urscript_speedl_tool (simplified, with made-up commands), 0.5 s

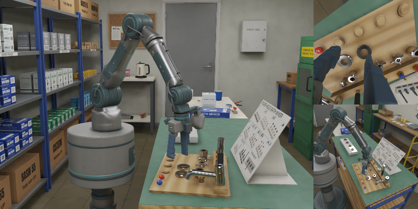R 115 447 1373, 8 100 5, 78 -9 62, 64. Base. Camera 528, 0 17 98, 100 0 0

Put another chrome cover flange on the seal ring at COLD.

speedl(in_tool([0.000, 0.045, 0.103, 0.00, 0.01, 0.00]), a=5)
rq_move(74)
set_base([0.000, 0.000, 0.000])
